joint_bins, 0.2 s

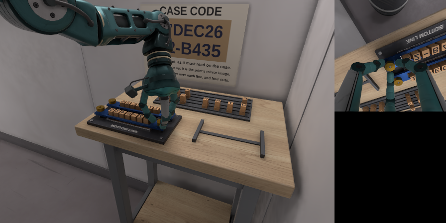R joints -27 36 47 -30 -106 -56, 501 164 52, 0 6 -100, 17 98 6, 29, tips 0 -23 152, 20 11 152, -20 11 152. Torso joints 823. Base. Camera 328 -286 354, 34 80 -50, 92 -40 -1

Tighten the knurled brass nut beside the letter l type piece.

124 107 166 110 162 47 50 128 128 128 128 128 128 128 128 128 128 128 128 128
